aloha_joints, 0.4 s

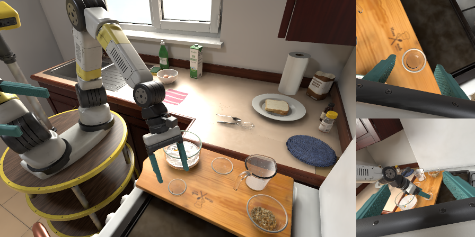R joints 20 -38 -19 137 64 59 89, 388 -211 435, 85 48 -22, 46 -88 -15, 110. L joints -29 23 -14 110 17 23 146, 633 -37 148, 41 -29 -87, -57 -82 0, 82. Camera 847 -365 660, -39 70 -60, 89 46 -4
[-0.501, 0.393, -0.241, 1.927, 0.296, 0.395, 2.550, 0.74, 0.354, -0.663, -0.324, 2.388, 1.125, 1.032, 1.550, 1.00]

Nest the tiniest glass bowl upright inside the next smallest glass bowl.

[-0.460, 0.481, -0.195, 1.906, 0.343, 0.321, 2.503, 0.71, 0.354, -0.664, -0.324, 2.389, 1.125, 1.032, 1.550, 1.00]
